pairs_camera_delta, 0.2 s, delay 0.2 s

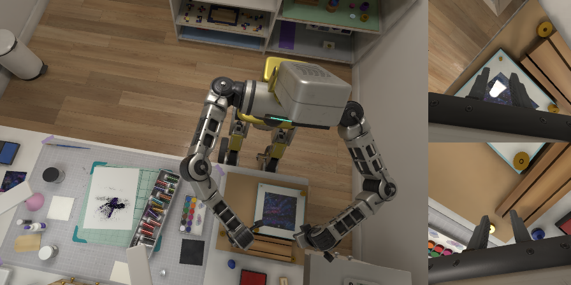R 96 385 1007, -1 31 95, 67 71 -22, 36. L 368 390 1008, -1 29 96, -93 35 -12, 36. Base. Camera 1145, 1 -30 -95

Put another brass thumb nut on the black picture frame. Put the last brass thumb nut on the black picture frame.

R: position x=-42 y=+5 z=+0 rotation rx=+0.4 ry=-9.6 rz=-30.6 | L: position x=-18 y=+73 z=-21 rotation rx=+0.0 ry=-12.0 rz=-36.9
